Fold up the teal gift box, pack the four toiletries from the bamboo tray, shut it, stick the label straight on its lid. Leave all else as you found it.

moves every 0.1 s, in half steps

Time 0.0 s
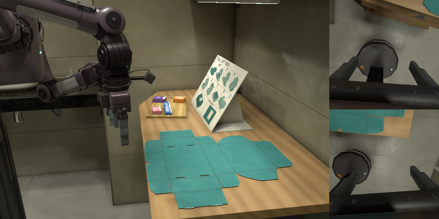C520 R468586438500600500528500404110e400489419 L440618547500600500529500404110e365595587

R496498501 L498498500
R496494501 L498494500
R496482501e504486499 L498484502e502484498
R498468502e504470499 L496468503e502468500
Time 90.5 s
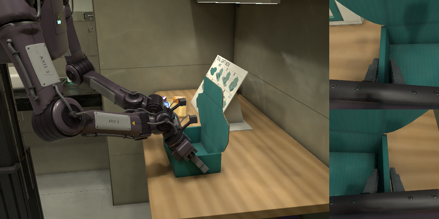C520 R530633468565576494518477404024e439562411 L521633528559576526514522404024e415565551

hold
R504526501505504495508 L498518498497496493508
R502510502514504497500 L499502494486496492500
R504500501520504496500 L499494492482496491500
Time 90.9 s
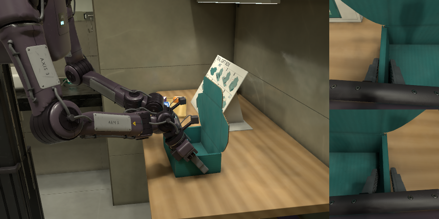C520 R529633469563578499518484403032e437563409 L520633528559578521516515402023e412566552

R504492501522504496509 L501488494482498491513
R502492500 L497488496489498494500
R496490499505500495500 L493486497495500495500
R486462499508500500500 L483462495491500498500
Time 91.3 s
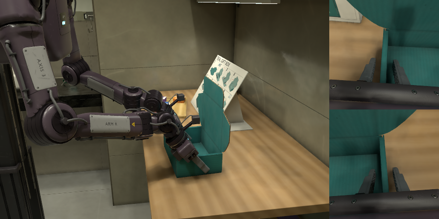C520 R530631469563577505516493402036e433563407 L520630527561578515517506402036e408566552

R473432497513500506500 L473434495486500503500e465496519
R464416494509502506500 L466418494491498504500e470494524
R459418487501502508500 L465418496496496503500e482492524
R448436473500502508500 L465436498500494498500e493490530
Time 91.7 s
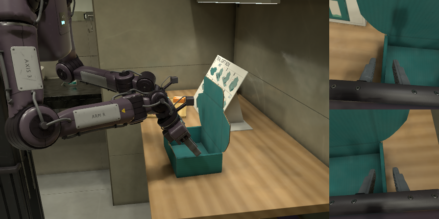C520 R522613467559581508515499401036e426562400 L513613526560580512519500402036e401565558

R435456457500504508500 L464456501501490496500
R429472444498504509500 L464472505503488493500
R427480436497504507500 L469478506503488493500
R428488432499504506500 L473486509503490493500
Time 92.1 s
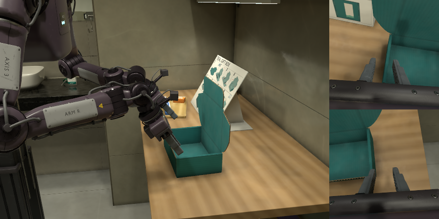C520 R506607454554584506513499401036e414558389 L506606527562576518527500404036e401562565

R430492432499504506500 L476492511501492494500
R430494430499502504500e425458457 L478496510501492496500
R435496437499502504500 L480496512501494496500
R460500461 L489498506502496498500
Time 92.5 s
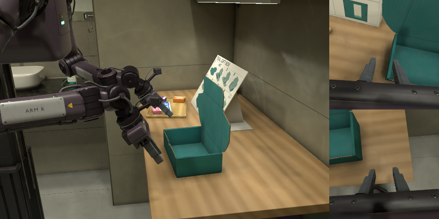C520 R492606440551586505511499401036e397549380 L502605529564574521532500405036e400561568

L494502503
R500502500
R500500502
hold
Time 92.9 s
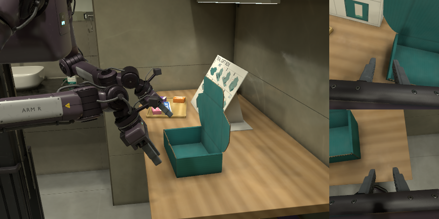C520 R492606440551586505511499401036e395548379 L502606529563574522532501405036e401561568

hold
R494500499
R495500497 L494500501
hold
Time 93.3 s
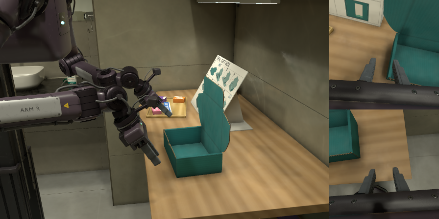C520 R492606439551586505511499401036e395548379 L501606529563574522532501405036e401561568

L498500500
hold
hold
B500502495
B500507483
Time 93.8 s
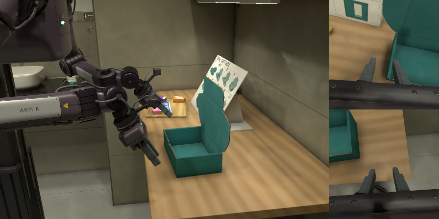C520 R491606438551586504510499401036e394548379 L502606528564574521531501405036e401561568

B500515467
R497498505 B500523452
B500528441
B501530436
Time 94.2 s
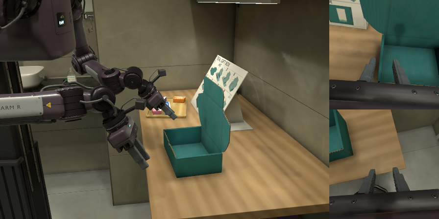C520 R483606434551586496495499400036e380548389 L507606521566574511516501401036e412561576

B501530436
B501527442
B501522452
B500515468
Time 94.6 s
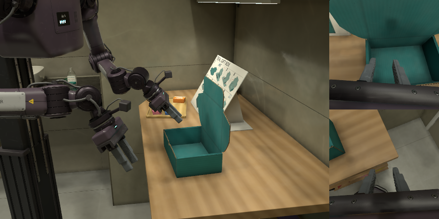C520 R474606431550586488478498402036e364548404 L512606513567574500500501400036e428561582

B500507485
hold
hold
hold
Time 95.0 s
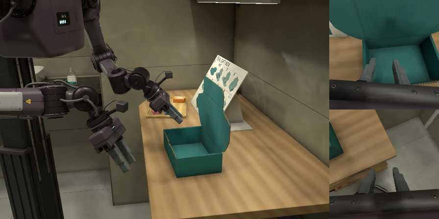C520 R473606431550586487477499403036e361548407 L513606512567574500498501400036e431561583

hold
hold
L497498517507512507500
L494498532515524514505
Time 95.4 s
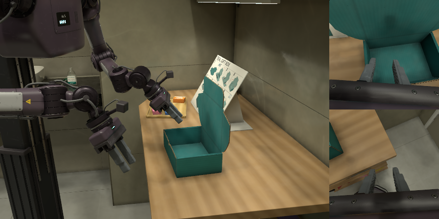C520 R473606431550586487477499403036e362548407 L512606514564577499492505400036e430560584

L493496548517526517500
L491498561517526517500
L490500569517526517500
L490504577517528517500
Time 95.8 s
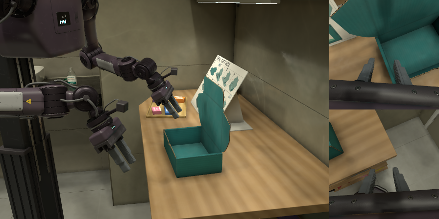C520 R473606431550586487477499403036e361548407 L511606528553585497471515405041e417558590

L491506583517528517500
L492512589517526517505
L493514593515528515500
L492518597515528515500
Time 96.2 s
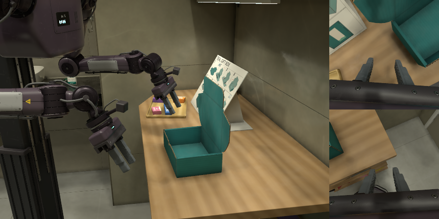C520 R473606431550586487477499403036e362548407 L509609547541591498450520416046e400562571

L490520600515528517500
L491518603513530516500
L490516601511530516500
L488514600511530516500
